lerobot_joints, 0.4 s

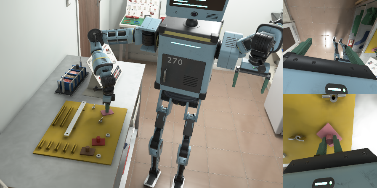R joints 81 76 -112 117 -114 59 124, 295 -399 39, 0 -1 -100, -97 -26 0, 21. L joints -27 144 38 74 134 -93 18, 479 354 506, 0 0 -100, 0 -100 0, 110. Torso joints 518. Base. Camera 1676 225 1130, -81 -24 -54, -33 94 7
{"right_j1.pos": 80.6, "right_j2.pos": 76.1, "right_j3.pos": -112.2, "right_j4.pos": 116.8, "right_j5.pos": -114.2, "right_j6.pos": 59.0, "right_j7.pos": 123.6, "right_grip.pos": 19, "left_j1.pos": -26.8, "left_j2.pos": 144.5, "left_j3.pos": 37.8, "left_j4.pos": 73.6, "left_j5.pos": 133.5, "left_j6.pos": -92.7, "left_j7.pos": 18.5, "left_grip.pos": 100, "t1.pos": 517.6, "forward.pos": 0.0, "left.pos": 0.0, "turn_left.pos": 0.0}

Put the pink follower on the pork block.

{"right_j1.pos": 84.1, "right_j2.pos": 83.9, "right_j3.pos": -108.6, "right_j4.pos": 118.7, "right_j5.pos": -108.6, "right_j6.pos": 63.6, "right_j7.pos": 117.5, "right_grip.pos": 0, "left_j1.pos": -26.8, "left_j2.pos": 144.5, "left_j3.pos": 37.9, "left_j4.pos": 73.7, "left_j5.pos": 133.5, "left_j6.pos": -92.7, "left_j7.pos": 18.5, "left_grip.pos": 100, "t1.pos": 517.6, "forward.pos": 0.1, "left.pos": 0.0, "turn_left.pos": 0.0}
